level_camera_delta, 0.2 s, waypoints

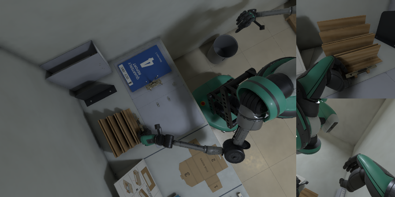R 505 990 520, -74 1 -68, 0 -100 -1, 30, tips 15 24 124, 21 70 125, 4 70 125, -12 70 121, -27 72 109. L -44 1190 -56, -25 86 44, 89 2 46, 11, tips 15 -28 124, 15 -65 126, 6 -44 74, -10 -40 66, -21 -39 60. Base. Camera 2008, -1 99 13, 100 1 0

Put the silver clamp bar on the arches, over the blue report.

R500501500 L500500501501499500489t500492499i501510500m500500500r500500499l500501500 B500500500
